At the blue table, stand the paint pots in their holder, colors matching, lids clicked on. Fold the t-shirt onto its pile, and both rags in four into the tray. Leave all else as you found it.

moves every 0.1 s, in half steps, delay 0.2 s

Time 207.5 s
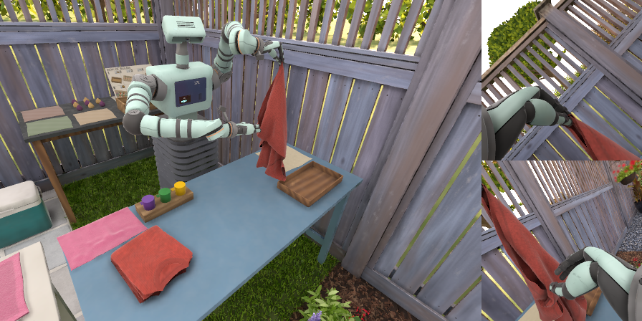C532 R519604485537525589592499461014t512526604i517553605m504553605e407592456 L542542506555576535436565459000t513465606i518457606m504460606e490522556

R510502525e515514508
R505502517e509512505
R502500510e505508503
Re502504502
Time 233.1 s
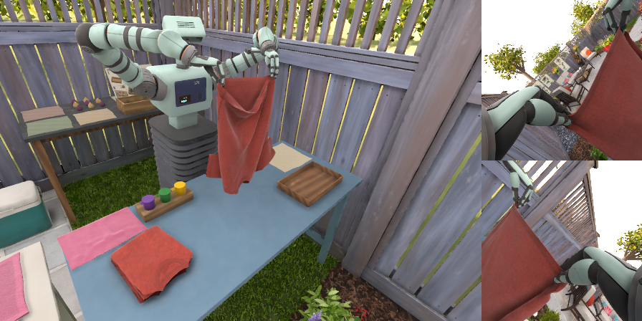C532 R485554454542590491588457481000t513540604i518545606m503537605e374525476 L535554500512591460472542586000t512465606i518457606m504459606e542539608

R498496502 L496496501
hold
hold
hold
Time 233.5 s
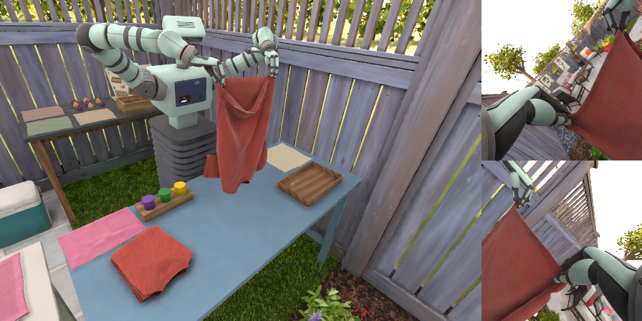C532 R485554454542590491588457481000t513540604i518545606m503537605e374525476 L535554500512591460472542586000t512465606i518456606m504459606e542539608

hold
hold
hold
hold
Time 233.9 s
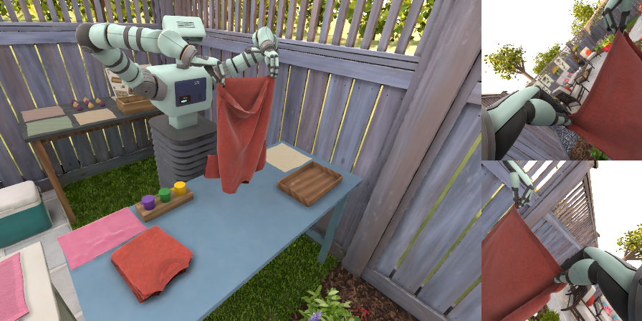C532 R485554454542590491588457481000t513540604i518545606m503537605e374525476 L535554500512591460472542586000t512465606i518456606m504459606e542539608

hold
hold
hold
hold
hold
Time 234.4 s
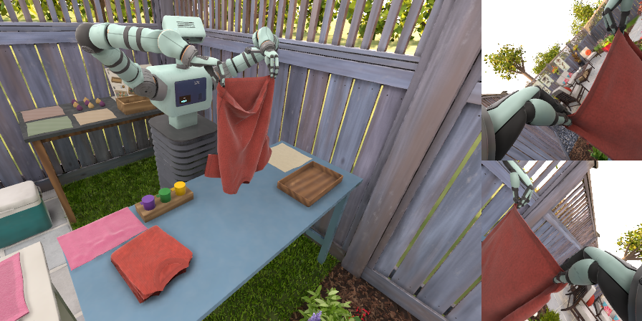C532 R485554454542590491588457481000t513540604i518545606m503537605e374525476 L535554500512591460472542586000t512464606i518456606m504460606e542539608

hold
hold
hold
hold
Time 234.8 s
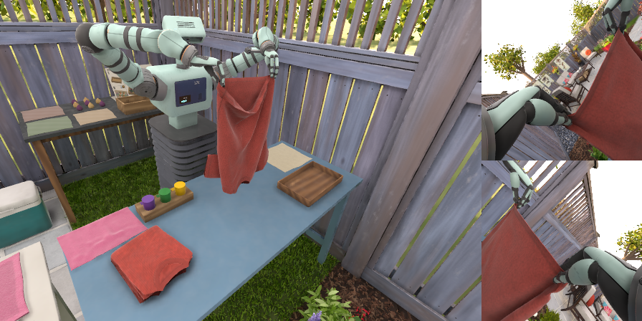C532 R485554454542590491588457481000t513540604i518545606m503537605e374525476 L535554500512591460472542586000t513464606i518456606m504460606e542539608

hold
hold
hold
hold
hold
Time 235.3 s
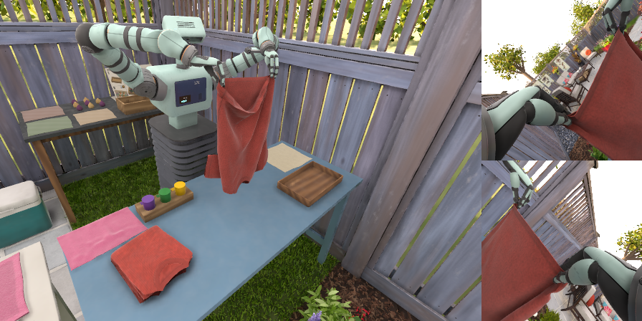C532 R485554454542590491588457481000t513540604i518545606m503537605e374525476 L535554500512591460472542586000t512464605i518456606m504460606e542539608

hold
hold
hold
hold
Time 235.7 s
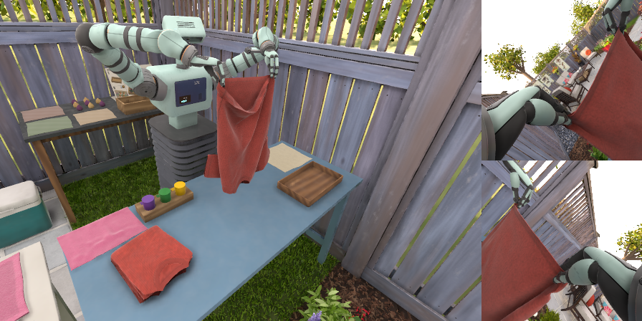C532 R485554454542590491588457481000t513540604i518545606m503537605e374525476 L535554500512591460472542586000t513464605i518456606m504460606e542539608

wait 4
R502498514 L505498507502500498500
R507498527500502502500 L517498515
R514498546501504504500e518484511 L531498527504498497500
R523498563501506506500e524482512 L542498535506496497500
R526498573501506508500e533478517 L549500540505496495500
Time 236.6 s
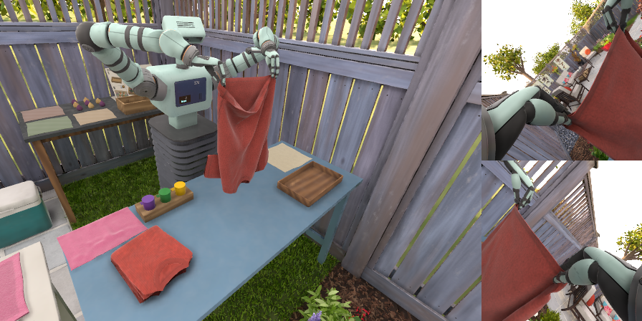C532 R486554456541591491588458480000t513540604i518545606m503537605e375524477 L537554501513591460472542586000t513464605i518456606m504460606e542540609

R527498577503506508500e536476518 L552500542507496495500
R527498577503506506500e539480516 L551500540507496495500
R525500575503508506500e541484515 L551498538507494495500
R525500575503508506500e545486513 L547498537507494495500
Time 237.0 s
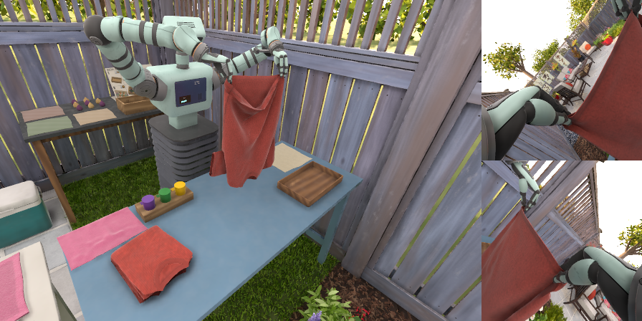C532 R492555471536593490589463475000t513541604i518546606m503537605e381519481 L547555509517592465471539587000t513464605i518456606m504460606e542542616

R527500575503506506500e548482520 L544498535507496493500
R526498573503506506500e550478530 L544498535505496493500
R527498575503506506500e552484530 L544500535505496495500
R527498575501506506500e554484533 L542498533507496495500
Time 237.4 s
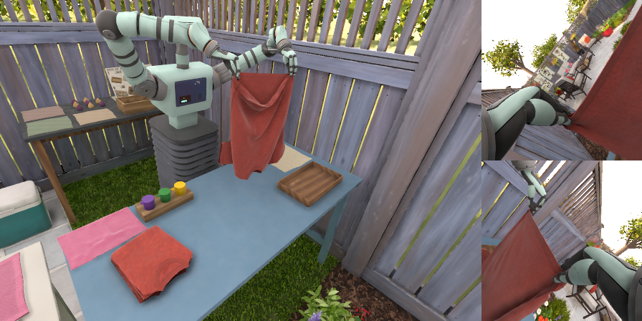C532 R498555487531595490590467470000t513541604i518546606m503537605e390515485 L559555517522593470470536588000t513464605i518456606m504460606e542543622

R528500572503506506500e556486533 L542498531507496495500
R528500572503506506500e556490533 L540498534505494495500
R528500572503506506500e556490541 L540498534505494495500
R528500572503506506500e554494546 L538498532507496495500
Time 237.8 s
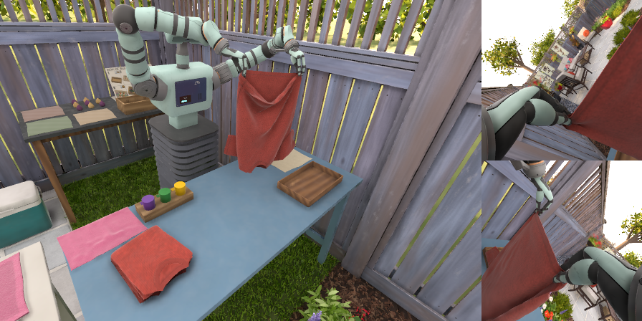C532 R505556503526596490589472465000t513541604i518546606m503537605e402511492 L569556524526593475468533589000t513464605i518456606m504460606e542545625

R528498572501506506500e557502539 L538498530507496495500
R528498570501506506500e558504541 L536498531505496495500
R530498568503506504500e553502550 L536498531505496493500
R530498568503506504500e554510544 L534498531505496493500
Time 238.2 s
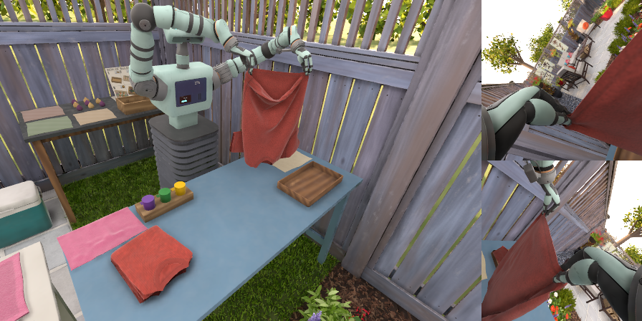C532 R512556519521597491589477460000t513541604i518546606m503537605e414510502 L579556532530593481466530589000t512463605i519456606m504460606e542546628

R525498563503506504500e553516540 L531498529505496495500
R518500546503504504500e538512532 L522496521506498497500
R509498529500502502500e524506524 L512496512504498497500
R500496512
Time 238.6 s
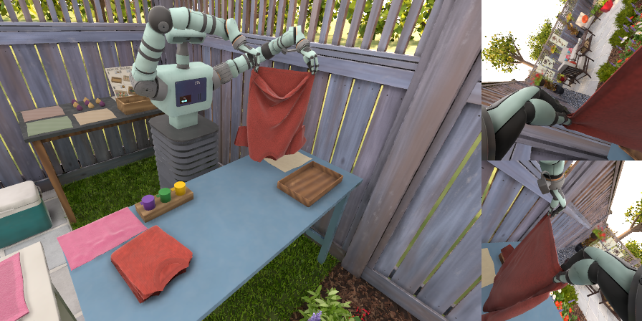C532 R519557534516598492588482455000t513541604i518546606m503537605e425511512 L587557538534593485465528589000t512463605i519456606m504460606e542547631

R496496503
hold
hold
hold
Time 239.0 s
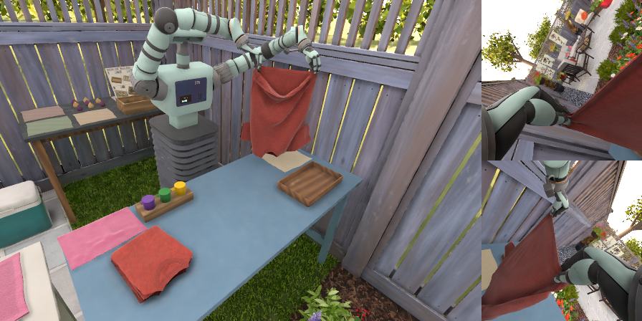C532 R521557538515598492587483454000t513541604i518546606m503537605e428512515 L590557540535593487464527590000t512463605i519456606m504460606e542547631

hold
R496498499
R493496497
hold
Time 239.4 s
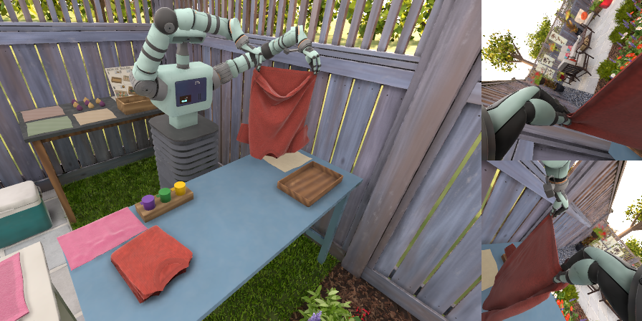C532 R521557538515598492587483455000t513541604i518546606m503537605e428512515 L590557540535593487464527590000t512463605i519456606m504460606e542547631

hold
R496498501
hold
hold
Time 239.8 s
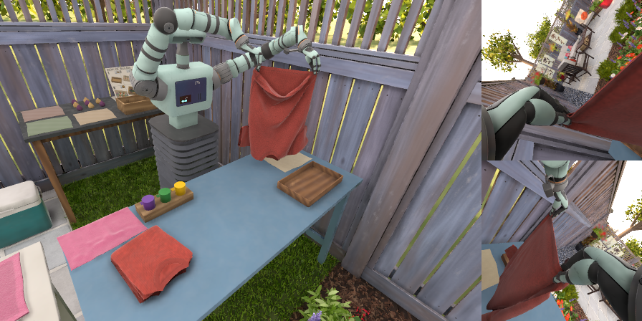C532 R521557537515598492587483455000t513541604i518546606m503537605e428512514 L589557540535593487464527590000t512463605i519456606m504460606e542547631

B500501498
B498505491
B496512480
B495519468
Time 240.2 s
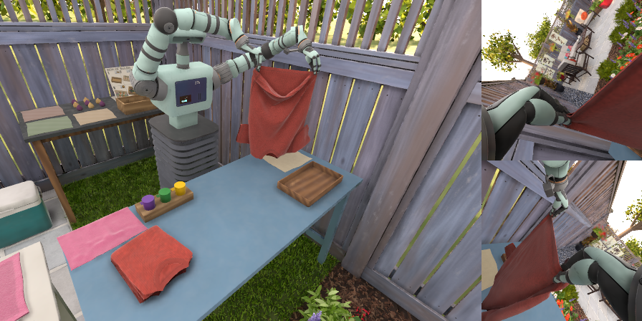C532 R521557537515598492587483454000t513541604i518546606m503537605e428512514 L590557540535593486464527590000t512463605i519456606m504460606e542547631

B494525457
B492530447
B491536438
R498496500500502500500 B490540432
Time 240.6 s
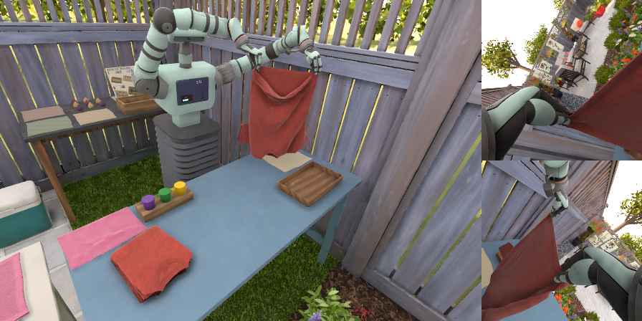C532 R520557535515598490583482447000t513541604i518546606m503537605e427512521 L589556531534593483473527592000t512463605i519456606m504460606e550547626

B490542427
B490543425
L496496499 B490544424
B490544425
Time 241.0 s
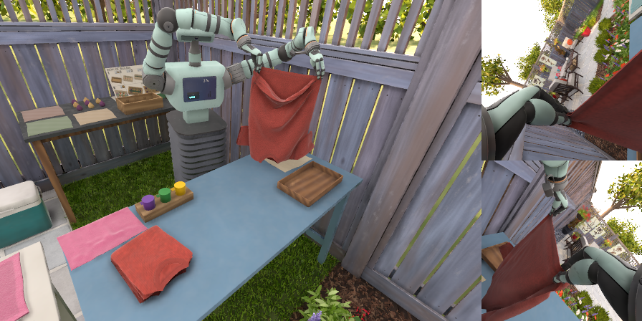C532 R521557531512598488570483430000t513541604i518546607m503537605e426512536 L587557513530593477492527596000t512463605i519456606m504460606e568547614

B490542428
B491539433
B491534440
B492529449
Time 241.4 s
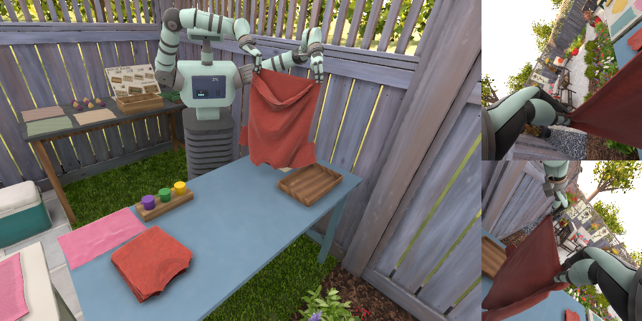C532 R520557526509598485552483416000t514541604i518547607m503537604e428512552 L580557493524593471514527595000t512463605i519457606m504459606e584547595

B494524459
B496517470
B497510482
B499504493
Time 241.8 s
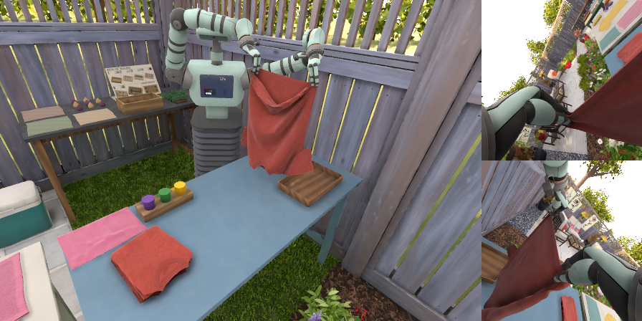C532 R518557522506598484538483409000t514542604i518547607m503537604e431512563 L573557481519593467529527592000t512463605i518457606m504459606e593547581

hold
hold
hold
hold
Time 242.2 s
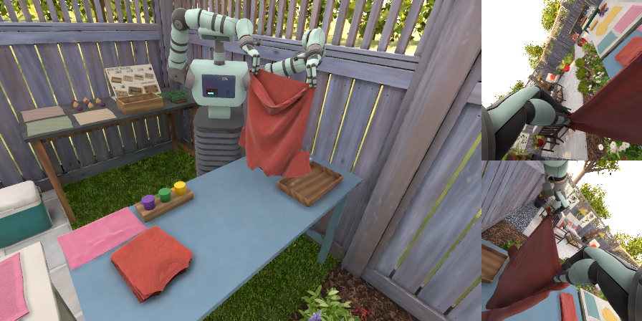C532 R517557521506598484535483408000t514542604i518547607m503537604e432512565 L570557478518593467532527591000t512463605i518457606m504459606e594547577

hold
hold
hold
hold
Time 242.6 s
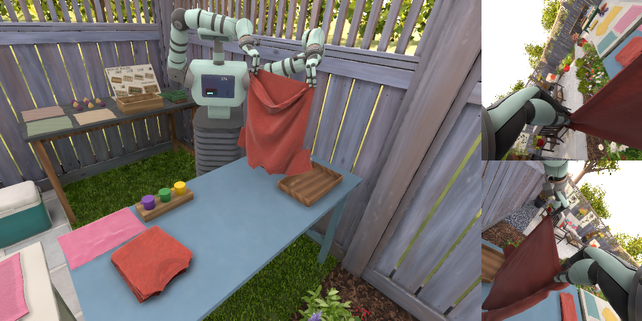C532 R517557522506598484535483408000t514542604i518547607m503537604e433512566 L571557478518593467532527591000t512463605i518457606m504459606e594547578

hold
hold
hold
hold
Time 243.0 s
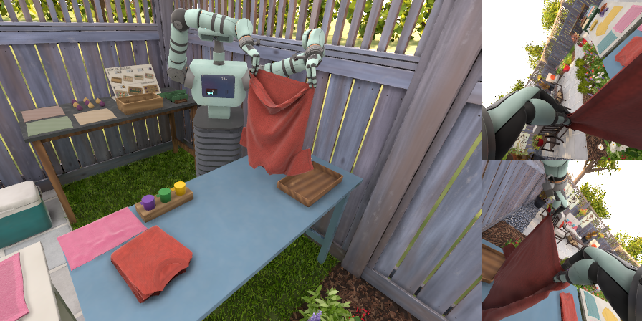C532 R517557521506598484535483408000t514542604i518547607m503537604e432512566 L570557478518593467532527591000t512463605i518457606m504459606e594547578

hold
hold
hold
hold
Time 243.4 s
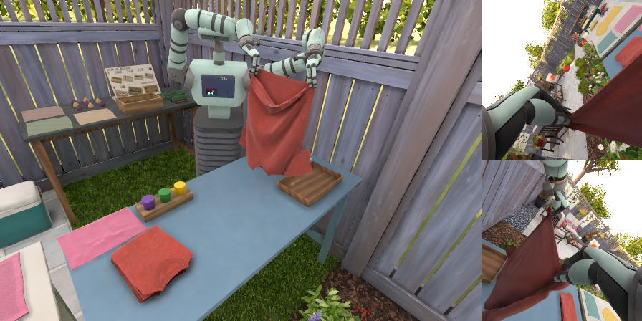C532 R517557522506598484535483408000t514542604i518547607m503537604e432512566 L571557478518593467532527591000t512463605i518457606m504459606e594547578

hold
hold
hold
hold
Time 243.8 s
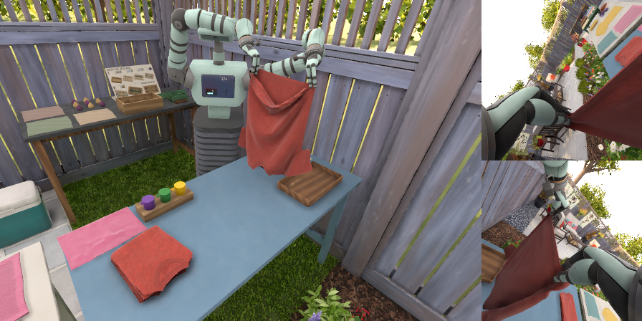C532 R517557522506598484535483408000t514542604i518547607m503537604e432512566 L570557478518593467532527591000t512463605i518457606m504459606e594547578

hold
hold
hold
hold
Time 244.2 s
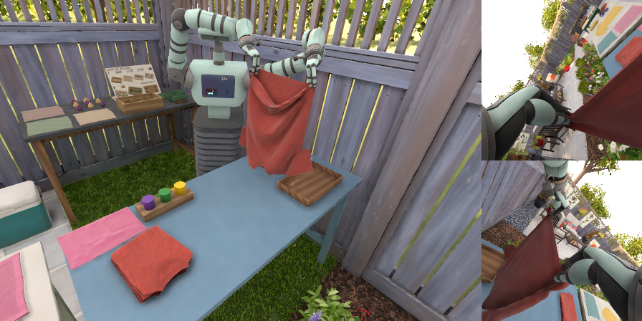C532 R517557522506598484535483408000t514542604i518547607m503537604e432512566 L570557478518593467532527591000t512463605i518457606m504459606e594547578

hold
hold
hold
hold
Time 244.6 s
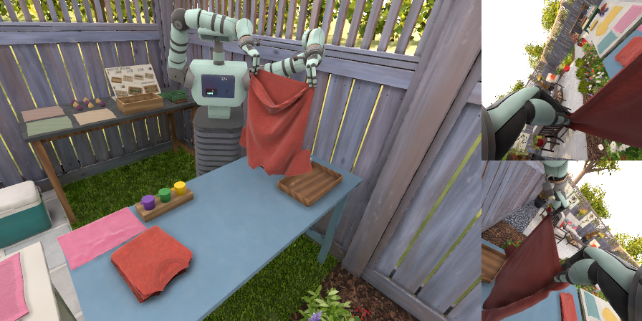C532 R517557522506598484535483408000t514542604i518547607m503537604e432512566 L570557478518593467532527591000t512463605i518457606m504459606e594547578

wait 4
R496498503
R499506504 L497504505
R501516508 L499514508
R504530511 L504530513
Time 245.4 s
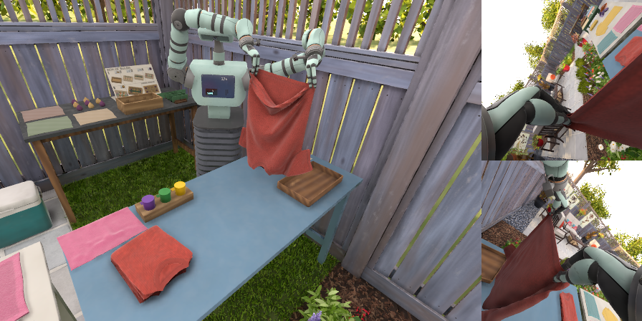C532 R517557522506598484535483408000t514542604i518547607m503537604e432512566 L570557478518593467532527591000t512463605i518457606m504459606e594547578

R507544515 L507544517
R507552515 L507554515
R504554511 L504556511
R496554501 L496554503
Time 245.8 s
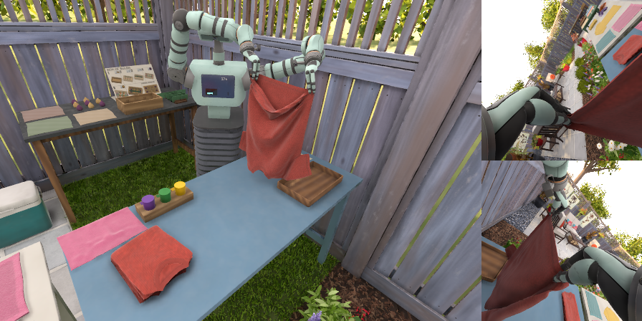C532 R518564523506598484535483408000t514542604i518547607m503537604e434512565 L572564480518593466532527591000t512463605i518457606m504459606e597550581

R486554490 L486552490
R476550478 L476548478
R471544470 L471544470
R468538467 L468540467500500502500
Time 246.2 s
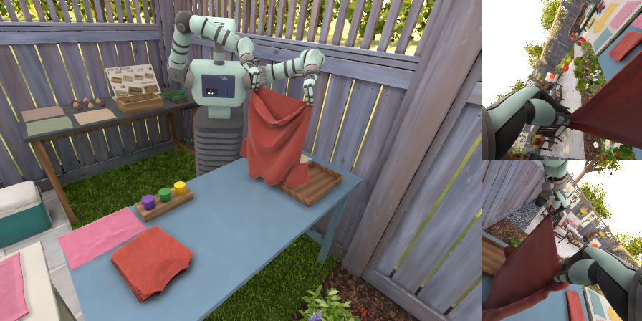C532 R519577523506598484535483408000t514542604i518547607m503537604e436514563 L572577480518593466532527591000t512463605i518457606m504459606e598553583

R468536467 L466536465
R468536465 L466534467
R468536465 L468534467
R466536465 L468536465e480508455
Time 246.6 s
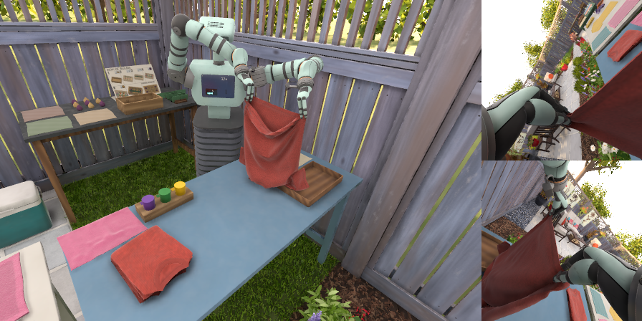C532 R512586516506599484535483408000t514542604i518547607m503537604e433517558 L565587472517593467532526591000t512463605i518457606m504459606e596554575

R466536465 L466536465e478508455
R468536467 L466534467e479512457
R468538467 L468536467e476516455
R468538467e488524476 L468536467
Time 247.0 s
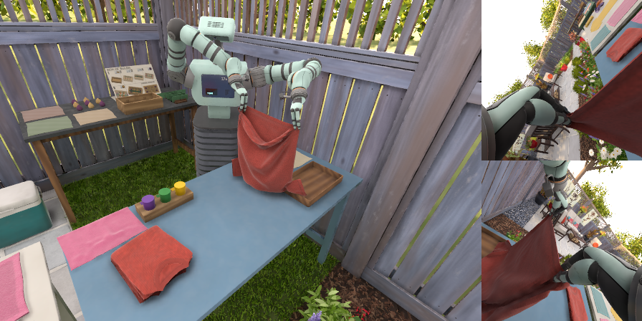C532 R506595507506599484535483408000t514542604i518547607m503537604e429521551 L558595464517593467532526591000t512463605i518457606m504459606e592556565

R468538465e488524476 L468538467
R468536467 L470538467
R468538467 L468536467
R468538467 L468536467
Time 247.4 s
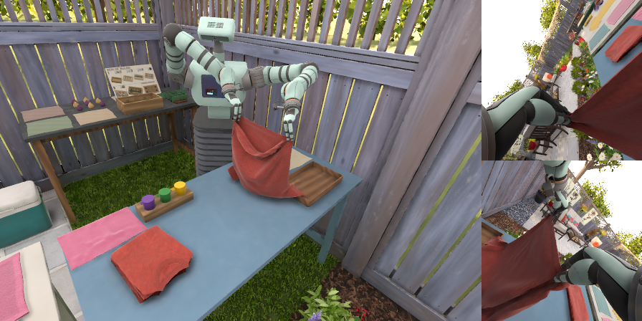C532 R499604499506599484535483408000t514542604i518547607m503537604e426526546 L552604456517593467532526591000t512463605i518457606m504459606e587560556

R468538467 L468536467
R468538467 L468538467
R468536467 L468536467
R470534468 L470536468
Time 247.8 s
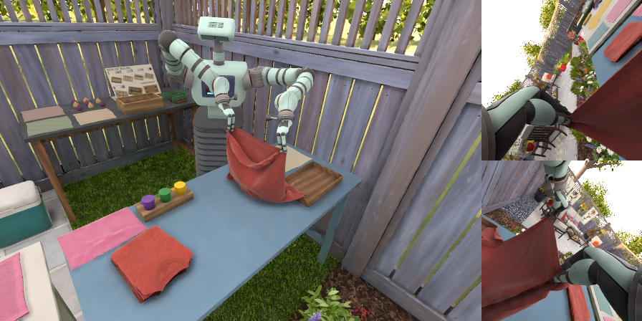C532 R492613491506599484535483408000t514542604i518547607m503537604e422533540 L545613448517593467532526591000t512463605i518457606m504459606e580565548

R473534470 L471532472
R478524477 L479522481
R484514489 L486514488
R491504497
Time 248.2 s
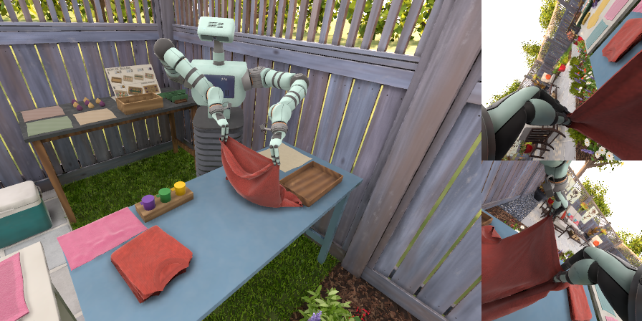C532 R486622484506599484535483408000t514542604i518547607m503537604e418540535 L539622440517593467532526591000t512463605i518457606m504459606e573571540

L496496503
hold
hold
R498498502
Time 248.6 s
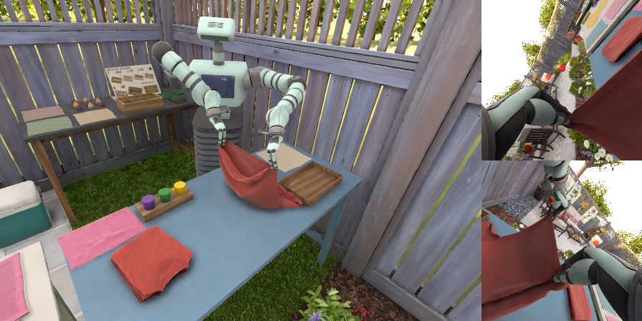C532 R484624482506599484535483408000t514542604i518547607m503537604e416542534 L537624438517593467532527591000t512463605i518457606m504459606e570573539

hold
hold
hold
hold
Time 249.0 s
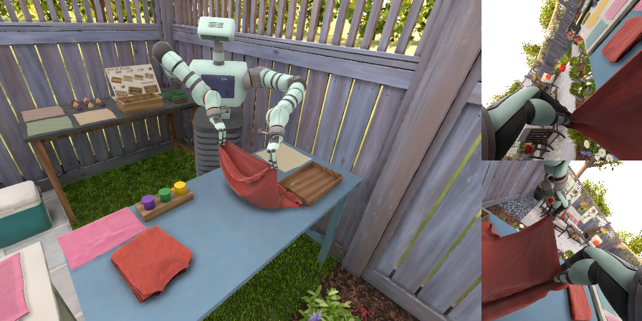C532 R484624482506598484535483408000t514542604i518547607m503537604e417543534 L537624438517593467532527591000t512463605i518457606m504459606e570573539

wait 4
R499496504 L499496504
R501496506 L501496506 B501499500
R503496508 L503496508 B502497500
R505498507 L504498510 B504496500
R506498509 L504498511 B505495500
